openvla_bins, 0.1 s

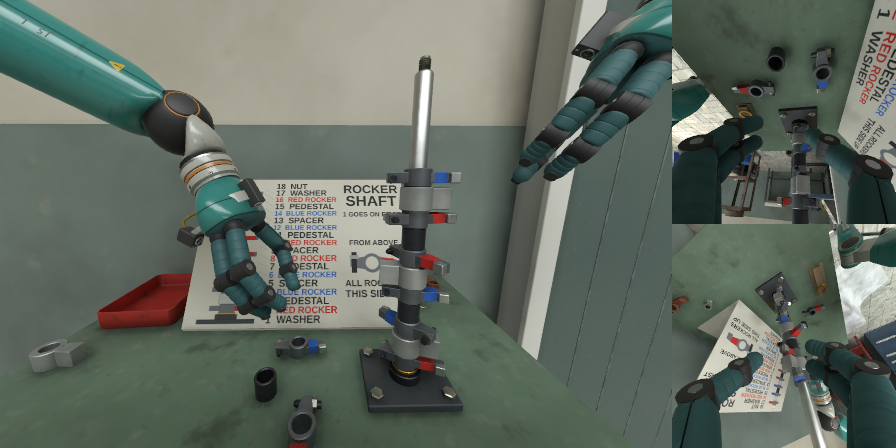R 205 -61 229, -56 78 27, -42 1 -91, 43, tips 0 -30 145, 12 29 146, -12 30 146. L -68 80 274, 51 86 1, 22 -14 97, 43, tips 0 30 145, 12 -29 146, -12 -30 147. Base. Head 0 11. Camera 263, 0 -98 -19

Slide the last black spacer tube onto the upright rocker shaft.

128 128 128 128 128 128 87 128 128 128 128 128 128 128 128 128 121 141 128 131 130 128 87 128 128 128 128 128 128 128 128 128 128 128 128 128 128
